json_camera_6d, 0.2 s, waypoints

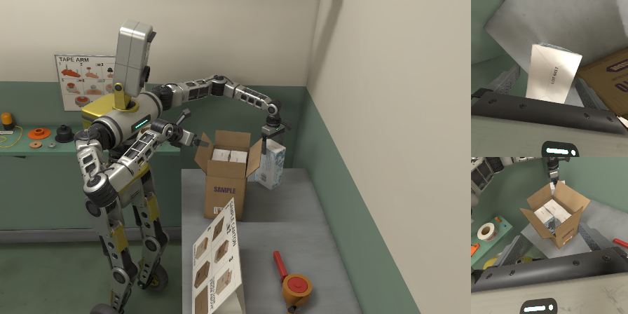R -159 -69 1742, 43 12 89, 82 37 -44, 110. L 176 -45 2203, 0 86 50, -71 36 -61, 110. Base. Camera 1400, 7 -82 -56
{"right": {"position": [-0.159, -0.069, 1.742], "rotation": [0.379, -0.923, -0.062, 0.819, 0.366, -0.442], "gripper": 0.110}, "left": {"position": [0.176, -0.045, 2.203], "rotation": [0.705, 0.356, -0.613, -0.709, 0.356, -0.609], "gripper": 0.110}, "base": [0.000, 0.000, 0.000]}

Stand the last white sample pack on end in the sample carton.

{"right": {"position": [-0.159, -0.069, 1.742], "rotation": [0.379, -0.923, -0.062, 0.819, 0.366, -0.442], "gripper": 0.110}, "left": {"position": [0.173, -0.034, 2.211], "rotation": [0.705, 0.354, -0.614, -0.709, 0.356, -0.609], "gripper": 0.110}, "base": [0.000, 0.000, 0.000]}
